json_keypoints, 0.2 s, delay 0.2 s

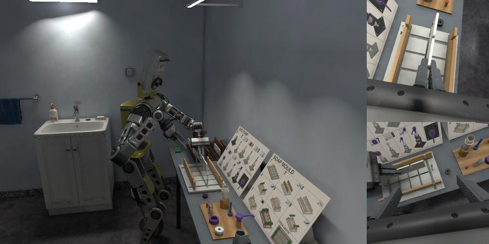R 342 -365 1079, 62 14 -77, 23 -97 0, 110. L 431 -216 935, 22 -63 -74, -94 -34 0, 4. Base. Camera 572 -1724 1620, -16 94 -29, 99 17 0
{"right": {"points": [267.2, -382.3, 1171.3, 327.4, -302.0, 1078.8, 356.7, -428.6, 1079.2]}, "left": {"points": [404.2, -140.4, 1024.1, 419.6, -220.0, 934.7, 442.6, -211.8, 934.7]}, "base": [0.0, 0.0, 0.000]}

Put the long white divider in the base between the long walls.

{"right": {"points": [267.1, -382.1, 1171.3, 327.3, -301.7, 1078.9, 356.7, -428.3, 1079.3]}, "left": {"points": [405.1, -143.9, 963.2, 422.3, -223.2, 874.3, 441.6, -216.3, 874.2]}}
